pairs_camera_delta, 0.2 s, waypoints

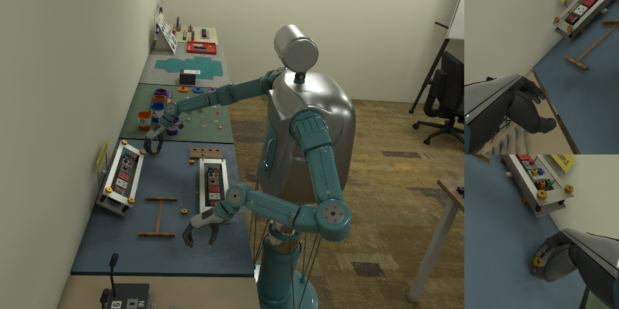R -378 -17 2018, -9 87 49, -83 21 -52, 19, tips 16 29 125, 24 63 125, 7 62 126. L -99 279 1330, -9 87 49, 99 5 11, 46, tips 15 -16 124, 21 -77 126, 4 -78 125. Base. Camera 1023, 9 -87 -49

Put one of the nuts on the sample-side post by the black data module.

R: position x=+6 y=-26 z=-16 rotation rx=+0.5 ry=-4.3 rz=-2.7 grip=-15 thumb thumb_x=+0 thumb_y=+8 thumb_z=-2 index index_x=-1 index_y=-4 index_z=-1 middle middle_x=+0 middle_y=-5 middle_z=-2 | L: position x=+0 y=+0 z=+0 grip=+1 thumb thumb_x=+0 thumb_y=+0 thumb_z=+0 index index_x=+0 index_y=+0 index_z=+0 middle middle_x=+0 middle_y=+0 middle_z=+0
